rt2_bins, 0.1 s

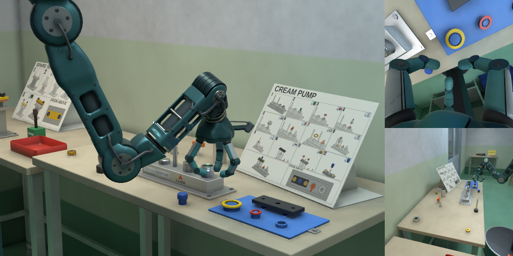R 461 28 946, 0 0 -100, -58 -82 0, 40, tips 0 -28 136, 25 14 136, -24 14 136. Base. Camera -117 -1331 1397, 35 91 -22, 93 -36 0

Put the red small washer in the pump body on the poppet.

0 134 120 126 128 128 133 187 128 128 128 128 128 128 128 128 128 128 128 128
